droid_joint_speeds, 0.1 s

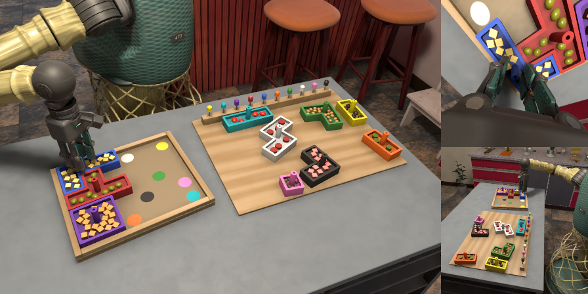R joints 132 106 62 133 -89 -107 8, 414 -533 72, 0 -1 -100, 38 -92 1, 32. Torso joints 556. Base. Camera 1127 -778 748, -49 53 -69, 73 69 2

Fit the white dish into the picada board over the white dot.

[0.07, -0.08, 0.12, -0.04, 0.16, -0.12, 0.05, 0.71, 0.000, 0.000, 0.000, 0.00]
